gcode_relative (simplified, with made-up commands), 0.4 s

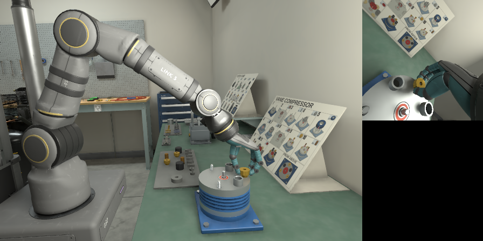R 537 22 116, -1 1 -100, 100 -1 -1, 19, tips 12 24 104, 21 55 105, 5 56 105. Base. Camera 360 -504 368, 2 98 -20, 100 -3 -4

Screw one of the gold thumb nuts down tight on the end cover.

G91 G1 X1.3 Y0.1 Z1.3 A-0.1 B-0.2 C-40.2 S4.5
